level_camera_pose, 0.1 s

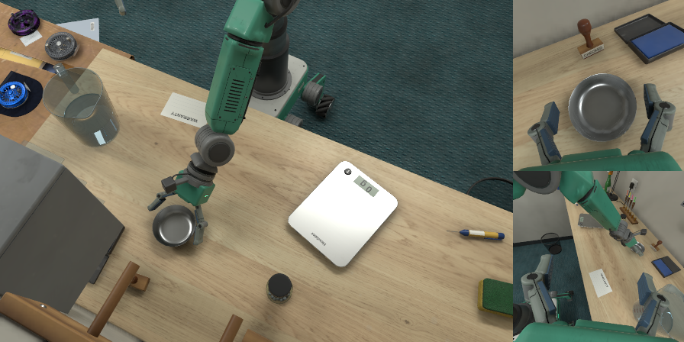R -240 681 721, 57 52 -63, -77 8 -63, 116. L -217 958 304, -47 61 -64, -80 0 60, 116. Camera 991, -3 91 42, 100 3 0
R440670430557552437423508437116 L446740326453561436420500560116

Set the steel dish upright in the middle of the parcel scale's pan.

R440670430557552437423507436116 L445742325453560436420500560116
